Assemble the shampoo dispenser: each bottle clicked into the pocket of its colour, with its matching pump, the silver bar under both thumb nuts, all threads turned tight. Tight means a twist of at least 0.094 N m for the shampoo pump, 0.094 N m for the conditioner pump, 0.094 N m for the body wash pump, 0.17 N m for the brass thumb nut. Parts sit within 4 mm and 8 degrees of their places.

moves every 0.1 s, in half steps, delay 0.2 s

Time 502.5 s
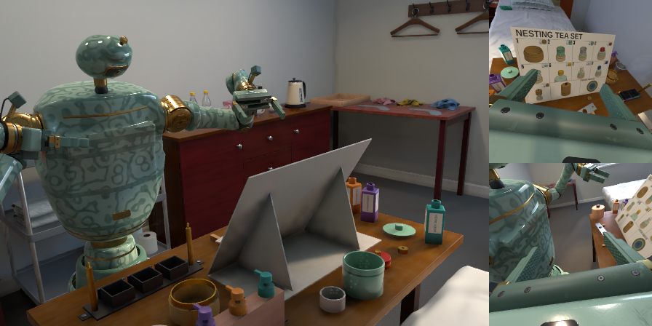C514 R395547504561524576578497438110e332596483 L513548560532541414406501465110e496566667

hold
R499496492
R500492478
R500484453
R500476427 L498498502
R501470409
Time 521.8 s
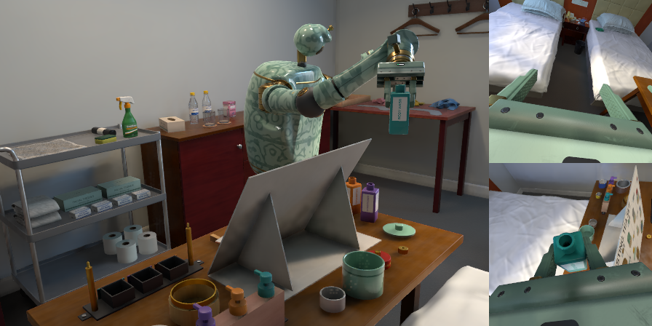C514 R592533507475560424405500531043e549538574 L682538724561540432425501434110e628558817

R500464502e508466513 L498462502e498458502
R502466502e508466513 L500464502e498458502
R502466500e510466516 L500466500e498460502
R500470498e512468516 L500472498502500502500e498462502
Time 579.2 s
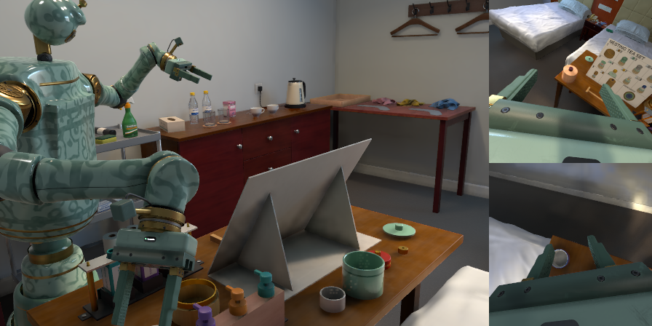C514 R458589380484579440403500526059e395541419 L465524634587541473470501405110e370541686

hold
R503500505504492501491
R510498512510482504500
R519498521517468507500
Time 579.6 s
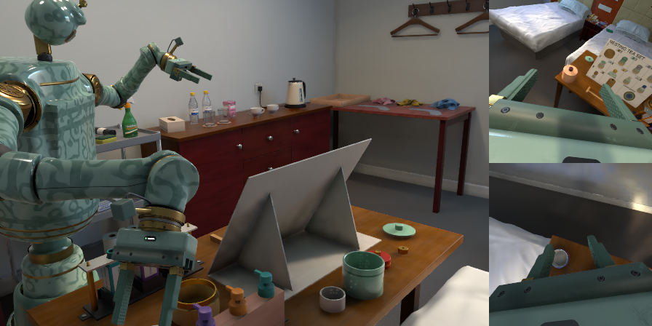C514 R458589380485579440403500525059e395541419 L465524634587541473470501405110e370541686

R526498529523456510500
R531498535528446513500
R534498540530440513500
R534500542530438513500
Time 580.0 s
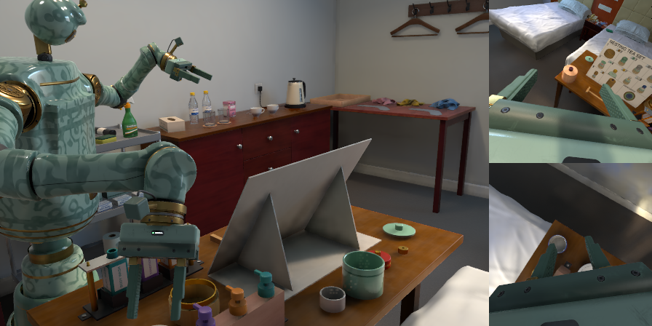C514 R462589385493585447400494504050e394540418 L465524634587541473470501405110e370541686

R532498542532438513500
R530498541532438513500
R530496541532438513500
R530496541530440513500
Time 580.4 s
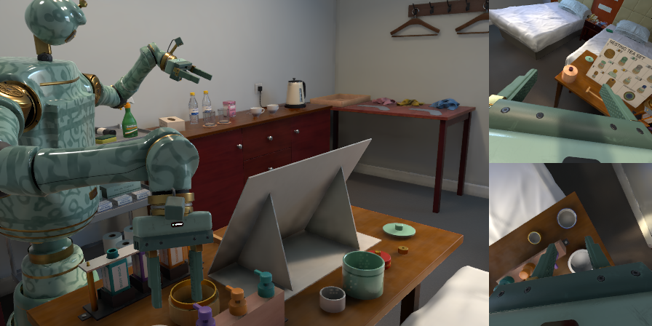C514 R469588393503595468410488457050e395540419 L465524634587541473470501405110e370541686

R526500541528442513500
R519518531523454510500
R513534522517468507500
R506534511510482504500
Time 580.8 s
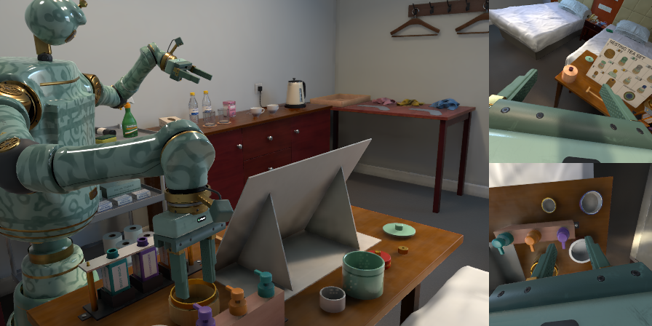C514 R476588402502600492439495421050e404540424 L465524634587541473470501405110e370541686

R502522502
R498512500
hold
hold
